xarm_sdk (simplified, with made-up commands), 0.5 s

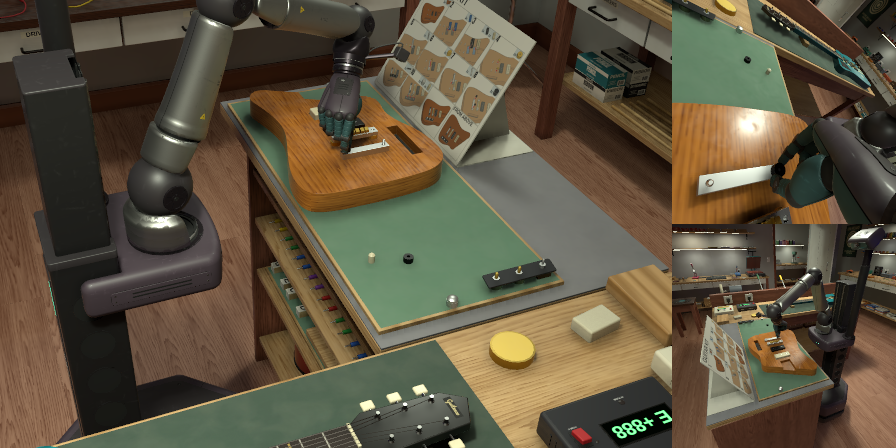R 452 61 943, -1 -1 -100, -59 -81 2, 6, tips 16 33 124, 15 62 125, 7 45 64, -10 42 57, -22 41 52. Base. Camera -184 -1321 1831, 33 74 -58, 92 -39 2
arm.set_servo_cartesian([452.3, 61.3, 943.1, 179.1, 0.1, -36.3])
arm.set_gripper_position(49)
arm.move_thumb(15.6, 32.6, 123.9)
arm.move_index(15.4, 61.8, 124.9)
arm.move_middle(6.8, 44.5, 64.1)
arm.move_ring(-10.3, 42.4, 57.4)
arm.move_little(-21.6, 41.1, 52.1)
base.move(0.0, 0.0, 0.0)

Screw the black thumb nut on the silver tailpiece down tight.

arm.set_servo_cartesian([452.0, 60.7, 947.0, 179.7, 0.3, 17.0])
arm.set_gripper_position(93)
arm.move_thumb(15.6, 29.5, 123.9)
arm.move_index(15.3, 64.2, 125.0)
arm.move_middle(6.8, 45.5, 63.1)
arm.move_ring(-10.3, 42.4, 56.4)
arm.move_little(-21.0, 41.6, 51.4)
base.move(-0.1, 0.0, 0.0)
